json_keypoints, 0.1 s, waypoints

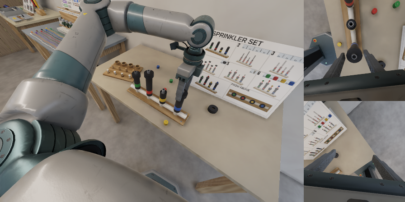R 603 -348 418, 0 0 -100, -83 -55 0, 128. L 512 85 181, 0 0 -100, 99 -14 -1, 66. Base. Camera 123 36 563, 56 31 -77, 48 -88 0
{"right": {"points": [602.9, -348.0, 538.2, 664.8, -307.0, 418.4, 541.6, -389.0, 418.1]}, "left": {"points": [512.9, 85.0, 300.7, 555.1, 79.3, 180.5, 469.6, 91.2, 180.9]}, "base": [0.0, 0.0, 0.000]}

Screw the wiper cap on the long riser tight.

{"right": {"points": [603.8, -348.0, 538.1, 664.8, -306.5, 418.0, 542.1, -389.3, 418.3]}, "left": {"points": [513.4, 86.1, 300.7, 555.6, 80.4, 180.5, 470.1, 92.2, 180.9]}, "base": [-0.5, -0.6, 0.000]}
